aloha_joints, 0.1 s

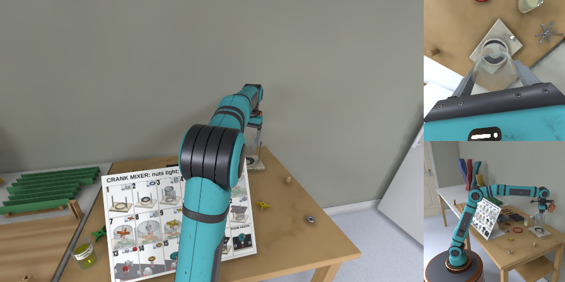R joints 14 18 77 0 85 9, 820 -195 958, -1 0 -100, 40 92 0, 84. Base. Camera -37 -81 1393, 88 7 -47, 7 -100 -1
[0.252, 0.322, 1.337, -0.001, 1.486, 0.163, 0.76, 0.000, 0.000, 0.000]

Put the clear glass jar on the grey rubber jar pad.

[0.250, 0.320, 1.400, -0.002, 1.417, 0.169, 0.67, 0.000, 0.000, 0.000]
